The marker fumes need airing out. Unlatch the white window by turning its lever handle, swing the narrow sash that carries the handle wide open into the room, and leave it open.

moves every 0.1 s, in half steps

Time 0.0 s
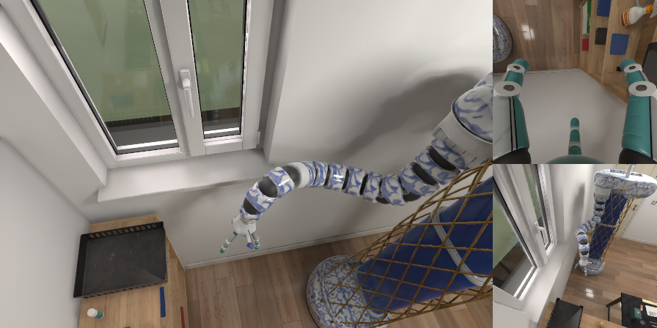C556 R505782350480596483406486532142t500418647i571541647m429541647e571732398

R504498498t500501500i499500500m501500500
R498496496502502501500t500512500i490494500m510494500
R490492497502506504500
R472484497504514508500t500510499i491495499m509495499
R457476498505524514500t500507499i491495499m509495499
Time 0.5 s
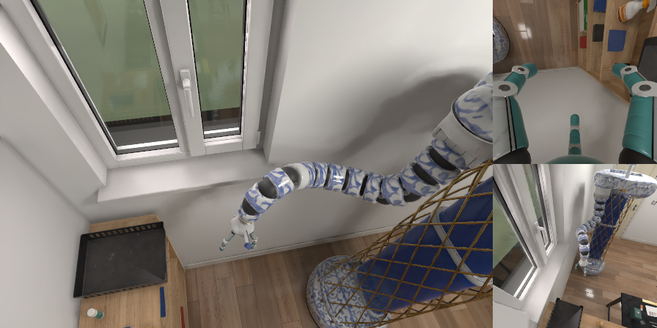C556 R502781350478596484408484535124t500430647i560535647m440535647e571731397

R436462496508536520500t500506500i490495500m510495500
R419448496510548527500t500506500i490494500m510494500
R410430499509558531500t500506500i489494500m511494500
R406416501508564537500t500507500i490494500m510494500
R409402503506566543500t500508500i490494500m510494500e481490407
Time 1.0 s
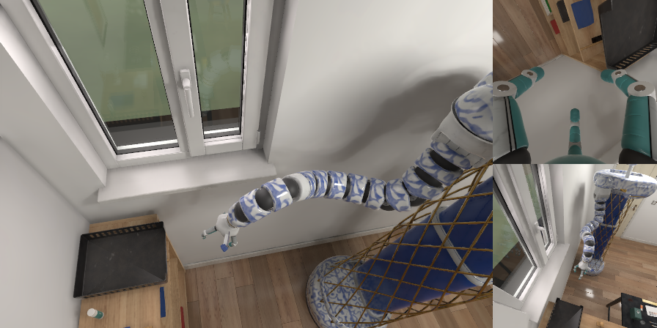C556 R482768351455589504434464567091t500441646i544526647m456526647e568725383

R417394509503568547500t500508500i496497500m504497500e485496405
R429390516501568547500t500509500i496497500m504497500e486498406
R442384520499568549500t500509500i497498500m503498500
R455380524498566550500t500505500i499499500m501499500
R467376533497564552500t500505499i489494498m511494498e501480417
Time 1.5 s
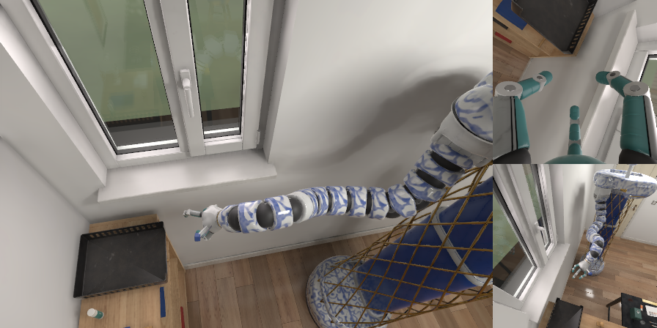C556 R466743356436570532490452587075t500453646i539522647m461522647e565721362

R482374539497562555500t500504500i499500500m501500500e501486420
R493374544497562555500t500509499i489494498m511494498
R505370548499560556500t500501501i504502501m496502501
R515370551500556554500e503480431
R527370554502554556500e503486438
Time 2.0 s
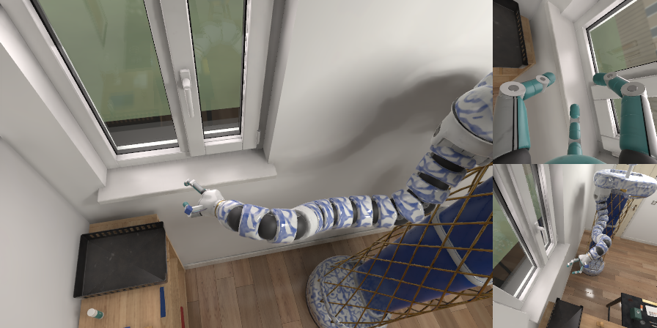C556 R465715368434545560547462580068t500457647i536521647m464521647e566717347

R534370556505550555500t500499500
R542370555506548556500i501501500
R547368554509544556500
R549376548511540553500
R548388542513534547500e495490469
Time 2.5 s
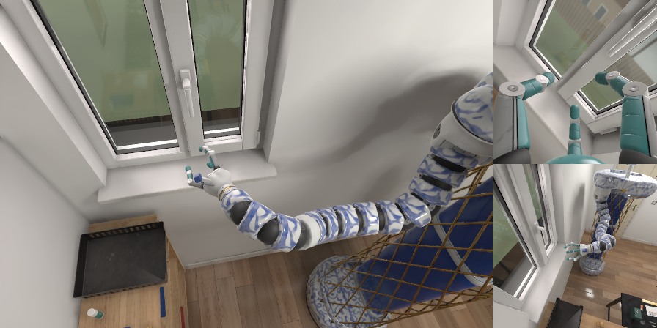C556 R474687380445516582581486557071t500457647i538522647m462521647e566712337

R542406530512526538500e492494477
R536424526509520531500
R529442518508516523500
R522460511506510516500
R514476505505506511500
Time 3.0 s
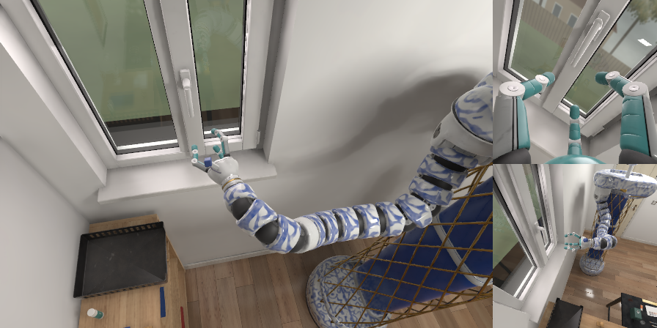C556 R480672385454501589589499546071t500457647i538522647m462521647e565710334

hold
hold
hold
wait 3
R508496496
R508494496
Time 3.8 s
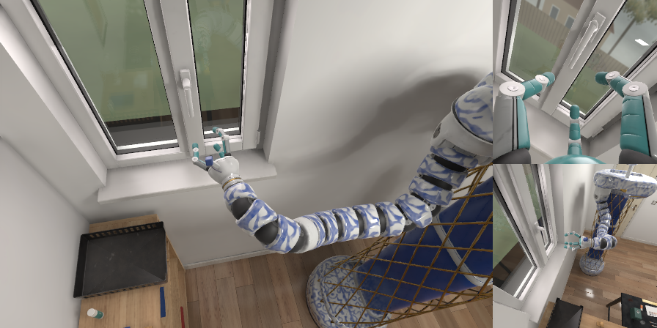C556 R480671385455500589589500545071t500457647i538522647m462521647e565711334

hold
hold
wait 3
R504498498e493508500
Re486516499
hold
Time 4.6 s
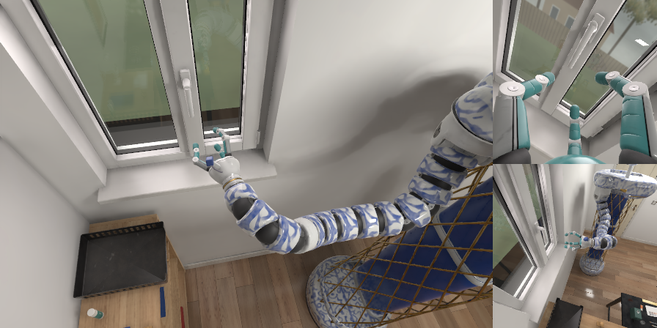C556 R481671385455500589589500545071t500457647i538522647m462521647e564712334

R503498500500500500500e484518498
Re486512495
R504498501e485512494
Re487512493
hold
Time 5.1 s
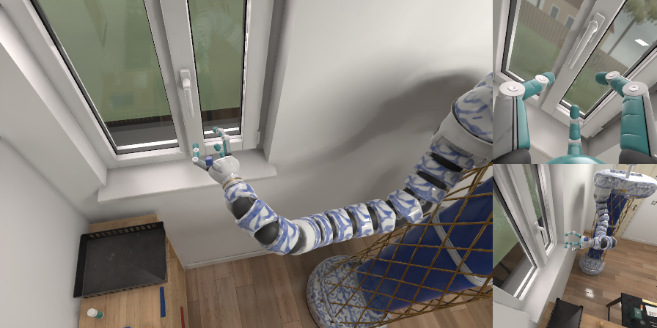C556 R480671385455500589589500545071t500457647i538522647m462521647e561715333

R504498498e490510493
Re491512489
hold
hold
hold
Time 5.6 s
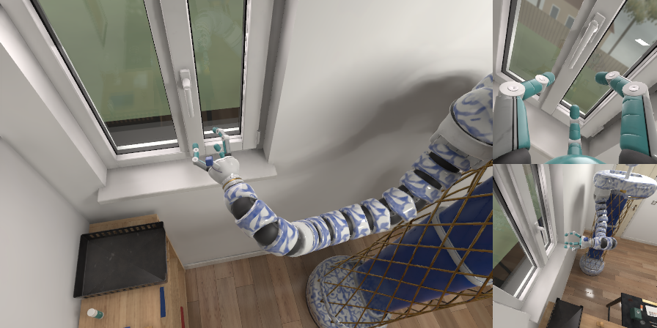C556 R480671385455500589589500545071t500457647i538522647m462521647e560717331

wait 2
R504498498
hold
R502500501
R498502503
R495504506
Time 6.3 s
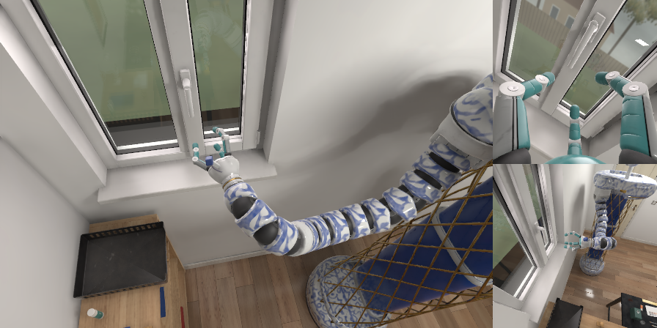C556 R480671386455500589589500545071t500457647i538522647m462521647e560717332

R493504510501500498500e489506505
R491504513e485506504
R488504516e485506507
R489502519
R489502522
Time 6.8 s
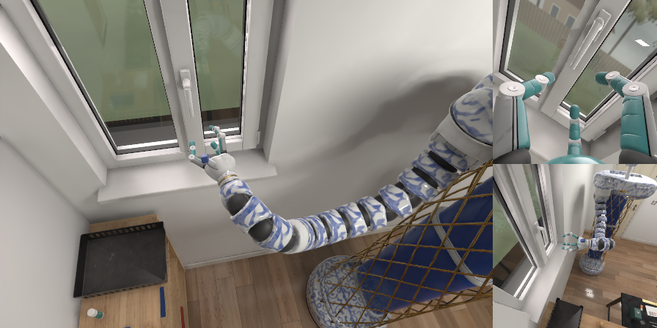C556 R477673389455500589589499545071t500457647i538522647m462521647e557718333

R491500523
R491498523
R494494523
R495492521
R498492520
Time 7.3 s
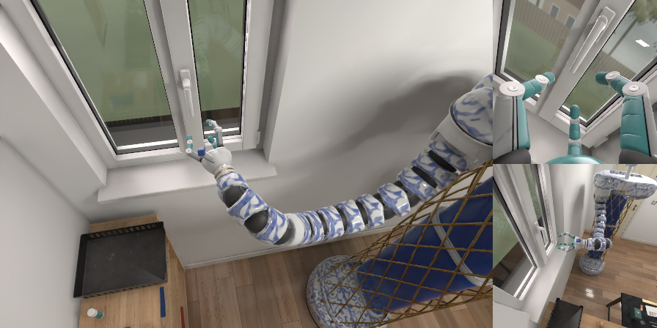C556 R474673395455500589589499545071t500457647i538522647m462521647e555717337

R500492517499500502500
R502492514
R503492510
R504494505e494502481
Re496502478
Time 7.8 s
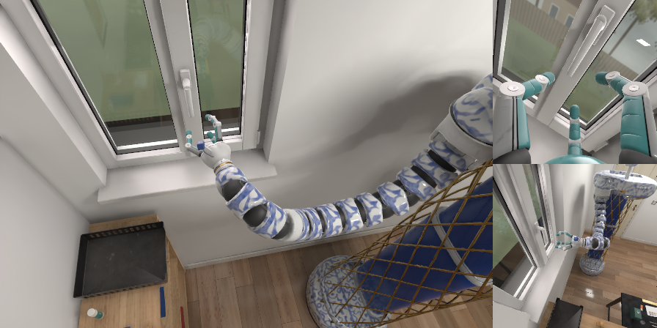C556 R474672398455500589589500545071t500457647i538522647m462521647e554717340

Re496502475
Re496502475
Re496502475
Re496502475
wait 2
R497496510t500505500i496498500m505498500
R491496523
R485496538t500505500i496497500m505498500
R480496545t500505500i495497500m505497500
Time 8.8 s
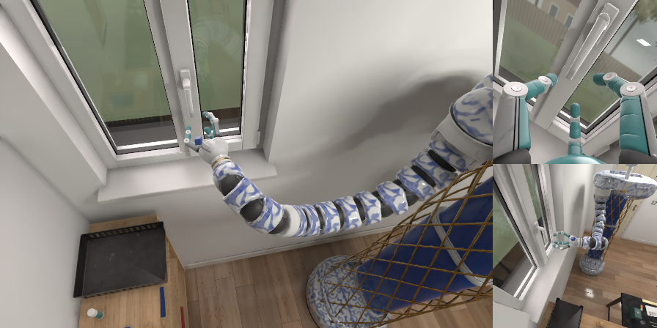C556 R471672403455500590590500545061t500462647i534519647m467519647e553716343

R482496546t500501500i499499500m501499500
R481496543t500507499i492496498m508495498
R482496539t500505500i496498500m504497500
R484494536t500505500i496498500m504498500
R486496529t500504501i497498501m503498501
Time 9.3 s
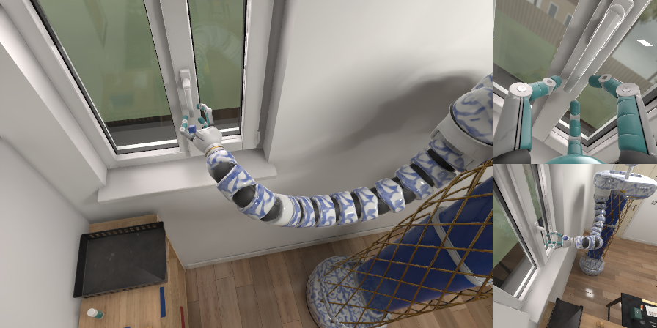C556 R466671412455500589589500545047t500469647i528516646m473516646e549714350

R489496526t500505500i496498500m504498500
R490498520t500505500i496498500m504498500
R492498514t500506500i496497500m505497500
R493498510t500505500i496498500
R495498506t500505500i496498500m504497500
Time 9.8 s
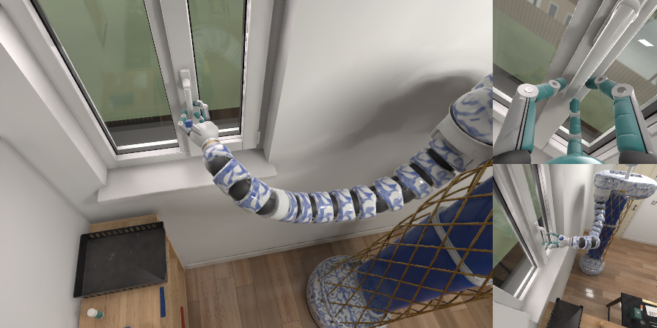C556 R464671417455500589589500545033t500477647i522513647m479512647e547713353

R496496505t500506500i496498500m505497500
R498496503t500506500i496497500
R499496502t500506500i496497500m505498500
R500498500t500506500i496497500m505497500
Rt500506500i495498500m505497500
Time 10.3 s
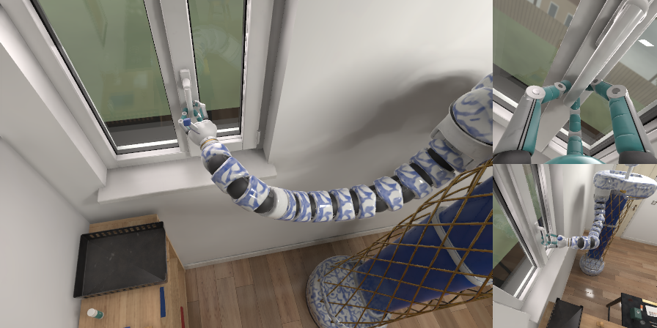C556 R462671418455500589589500545017t500486647i517509647m485508647e547712354

Rt500506500i495498500m505497500
R504496498i495498500m505497500
R506496499i495497500m504498500
R507496500t500501500i495497500
Rt500506497i495497497m506496496
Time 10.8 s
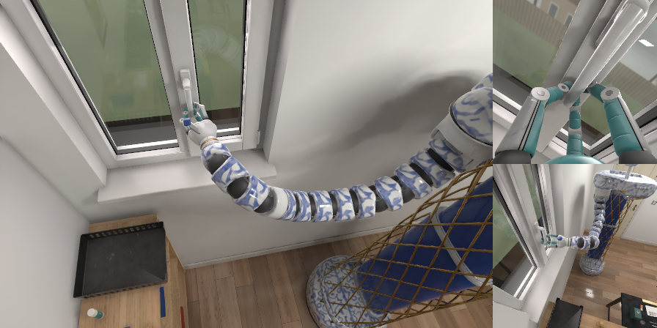C556 R463671418455500589589500545006t500489648i510506647m491505647e547713354

Rt500514492i487492490m514492490
Rt500522487i479488483m523487482
Rt500524484i477487480m524486479
Ri478488482m523487481
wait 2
R513496499502500497500
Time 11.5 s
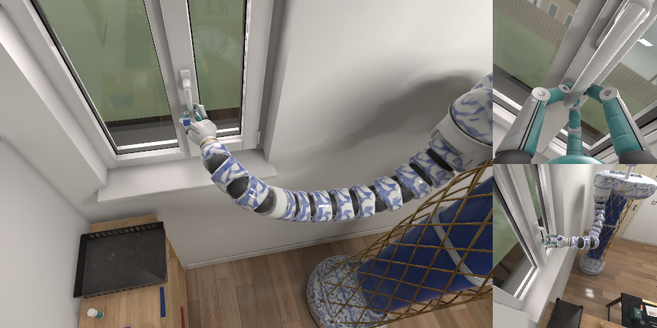C556 R462671418455500589589500545000t500492646i506502643m495502643e547713354

R517496500505502494500
R526496501509502484500
R535494503512504477500
R548490505516506467500
R557488506520508462500t500526484i479491484
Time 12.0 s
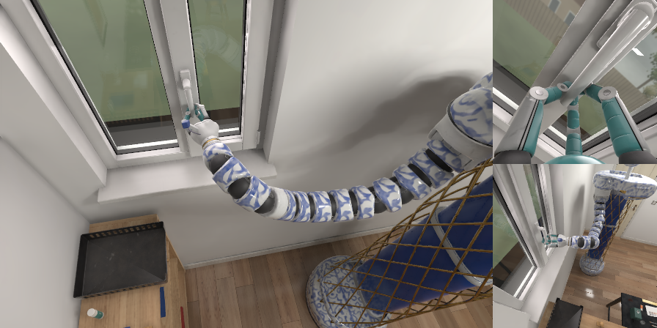C556 R465671419457500590589482542000t500489647i506499642m495499643e548713355

R563484508521508461500
R561480507522508459500
R560476506520506458500
R560472506522506456500
R557468506522508456500
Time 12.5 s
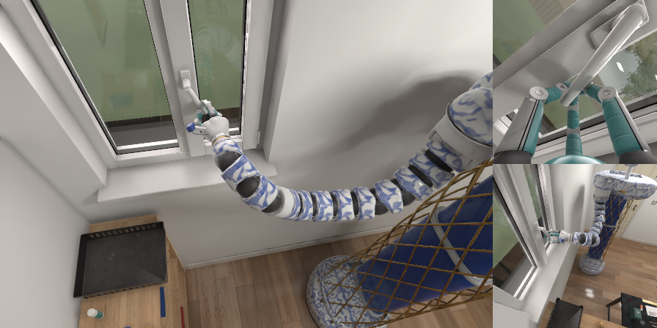C556 R475668421461499592580449533000t500488647i506499642m495498643e551714356

R555464505522508456500
R554460504520508455500
R551456505520508455500
R549452503520508455500
R545450503520506455500
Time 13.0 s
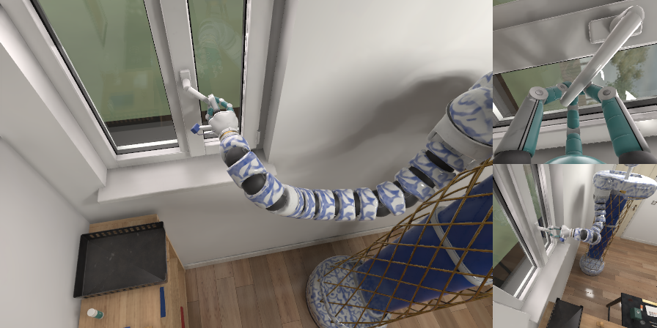C556 R482662422466497594559421519000t500488647i506499642m495498643e552712357

R542448500517506456500
R537446500517506456500
R534442500517506456500
R528440498517506456500
R526440499517506456500
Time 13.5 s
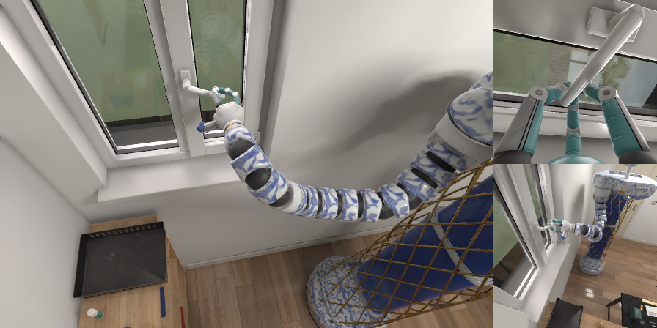C556 R487653423470496595529405506000t500488647i505499642m495498643e553706356

R521440495517504456500
R517442493515502459500
R514446491513500465500
R511448491509500474500
R510456493506500485500
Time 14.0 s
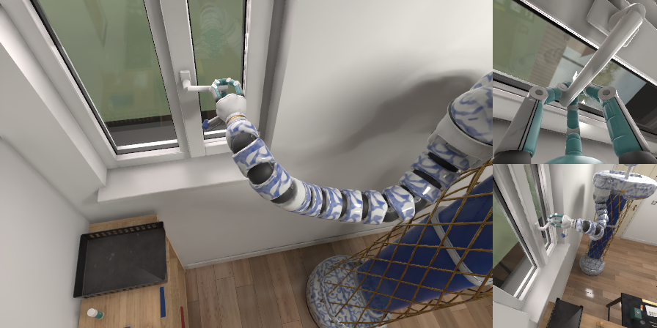C556 R488645423470495595503400495000t500488647i505499642m495498642e554699354

R507468493503500492500
hold
hold
hold
R507486490500498500500
R509488487502496501500
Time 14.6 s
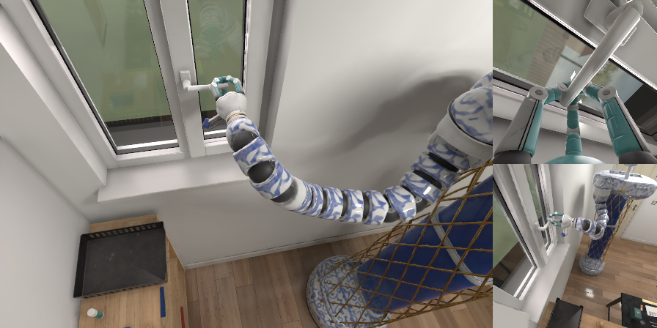C556 R488644423470494595500400494000t500488647i506499642m495498642e554698354

R512490479505492506500
R518492471509490511500
R525492461512484514500
R532492456517482514500
R538492451520478517500
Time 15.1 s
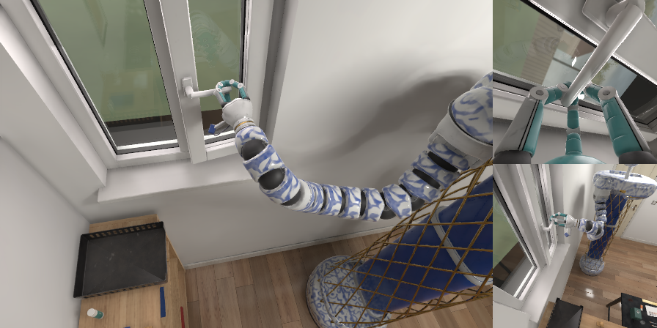C556 R491644418461484591508401486000t500489647i506499642m495498643e558707361

R545492451520476520500
R549490452519474521500
R554490453518474523500
R558490458517474524500
R560490462516472526500
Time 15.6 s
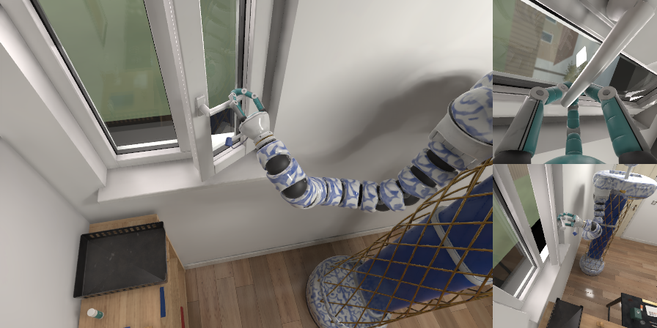C556 R500643408448465578527407476000t500490647i506499642m495499643e567722374

R561490467512470528500
R563490471511470530500
R564490477511470530500
R563490481508470530500
R559492486506470529500
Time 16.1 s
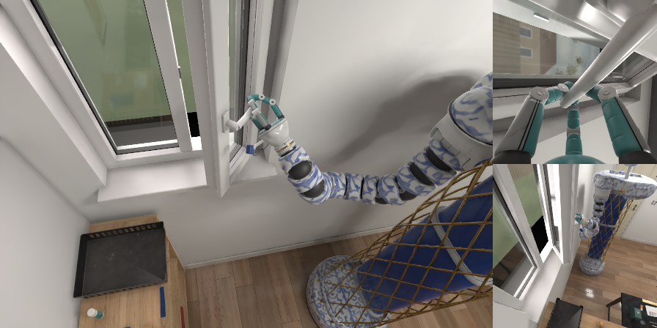C556 R511642403441449563549416477000t500490647i506499642m495499643e578734387

R557492489505470528500
R553492494504472525500
R548494498502474524500
R546508498500476520500e539544528
R540508499500478517500
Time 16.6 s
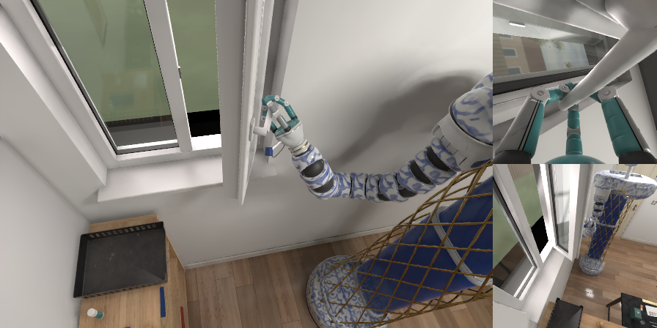C556 R523641401441435547570429490000t500491646i506500642m496499643e586744394

R527506500502486511500
R514502498501494506500
R504502498i479491484
Rt500518489i485494490m517492488
R502498497500500500500
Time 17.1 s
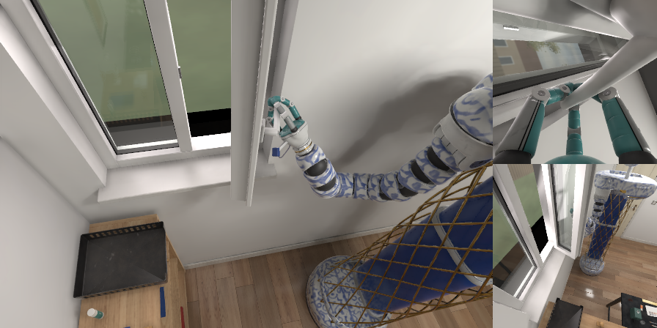C556 R526642401441432543574433494000t500492646i506501642m495501643e589747396

hold
R504498498
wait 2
R511502498499496504500t500514493i489496494m512495493e516508502
R518504498500490507500t500511494i492498496m509497495e523516502
R522504501500488510500m509496495e525520503
R522500501500488510500t500514492i489496493m512494492
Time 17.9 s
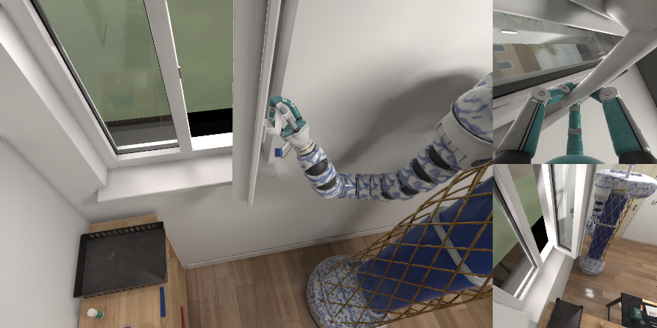C556 R528642401442429540576436498000t500491647i506502643m495503644e592749396

R520498500t500516490i486494491m515492489
R514498498499494504500t500518489i483492489m518490487
Rt500520487i481491486m520488484
Rt500522486i479489484m522487482
Rt500523485i478489482m523486480
hold
R508498496
Rt500522485i478489483m523486481
R505496496500502500500t500509492i489495492m511493490
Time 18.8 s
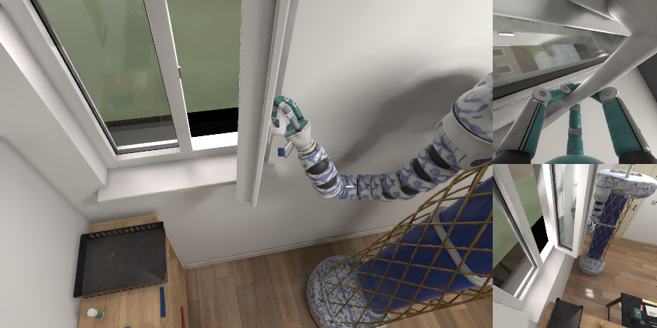C556 R529642402442428539578437501000t500493646i506502643m496503643e594751396

R502496497t500488499i512508502m488507501
Rt500469501i524516504m471517503
R502496497i526516504
Rt500477501i522513502m476513502
R505494496i512507501m489506501
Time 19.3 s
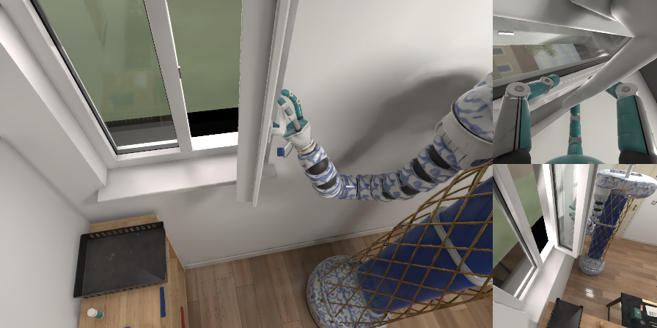C556 R529642402442428539578437500056t500463647i530517646m469519646e593750396

R507496497t500496500m495502500
R508496496
R510498497
R512502494500500503500
R513506492502498504500
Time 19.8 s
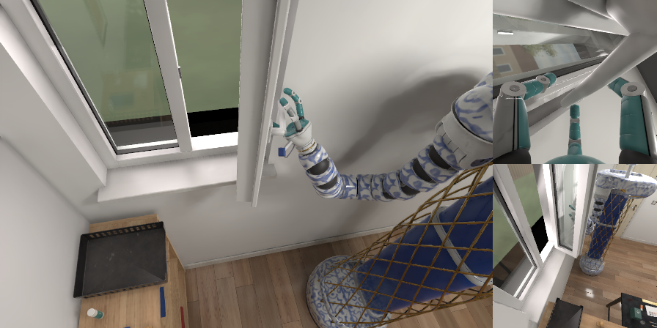C556 R530642401443428539578437500067t500459647i536520647m464521647e594751396

R517512490504498508500
R521516488505498511500
R522524486505498514500
R524532483507498515500
R527542480507496515500
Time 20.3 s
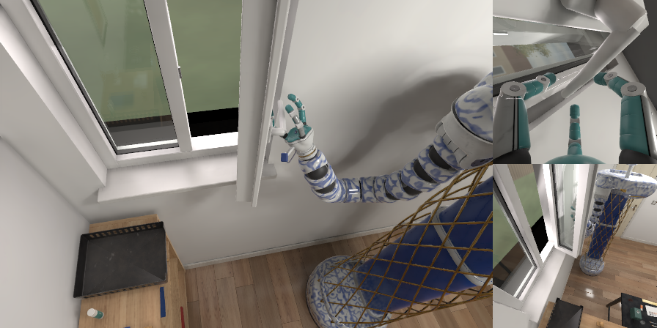C556 R533646399447423537582443500067t500459647i536520647m464521647e598758394

R530552479508496513500
R531560481506496512500
R530570482
R528578481
R524574483
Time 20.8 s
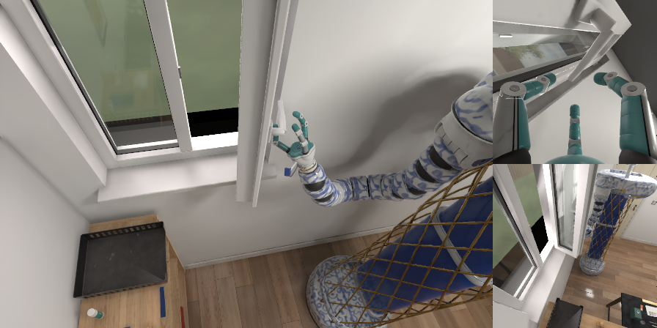C556 R540661395453418532587450499067t500459647i536521647m464521647e610767400

R519568484
R513544492
hold
hold
hold
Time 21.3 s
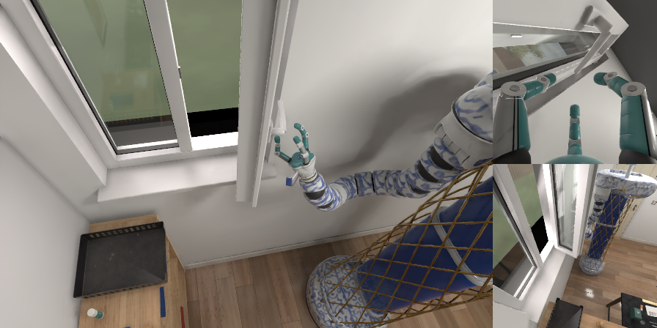C556 R542670394453418532587450499067t500459647i536521647m464521647e615770403

hold
hold
hold
hold
hold
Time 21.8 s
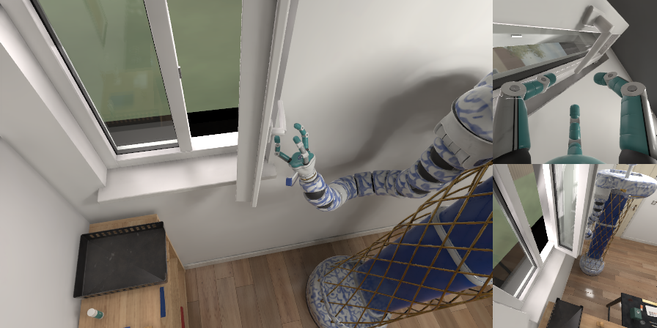C556 R542670394453418532587450499067t500459647i536521647m464521647e615770403

hold
hold
hold
hold
hold
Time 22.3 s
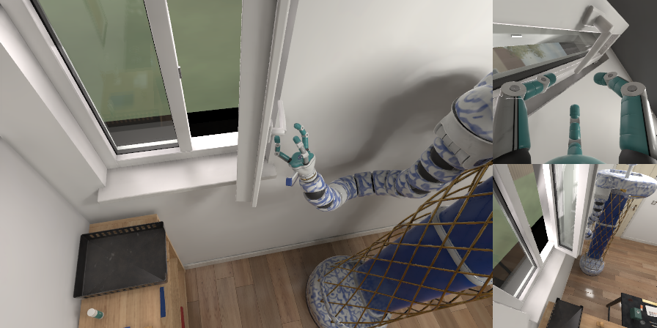C556 R542670394453418532587450499067t500459647i536521647m464521647e615770403

done
